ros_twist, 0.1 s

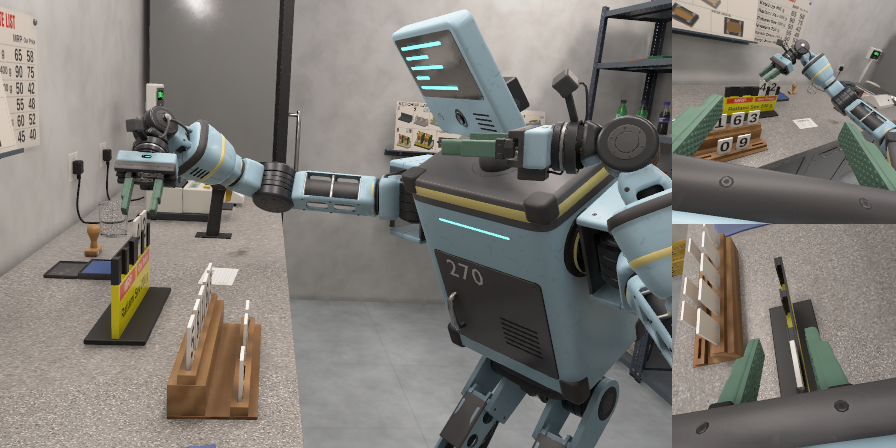R 666 -371 203, 38 66 -65, 87 -50 0, 40. L 381 150 381, 41 -91 -7, -91 -41 5, 110. Base. Camera 1037 735 439, -59 -78 -21, -81 59 7

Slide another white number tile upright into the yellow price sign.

right_twist: {linear: {x: -0.044, y: 0.189, z: 0.034}, angular: {x: 0.00, y: 0.00, z: 0.00}}
right_gripper: {position: 0.040}
left_twist: {linear: {x: 0.000, y: 0.000, z: 0.000}, angular: {x: 0.00, y: 0.00, z: 0.00}}
left_gripper: {position: 0.110}
cmd_vel: {linear: {x: 0.000, y: 0.000}, angular: {z: 0.00}}
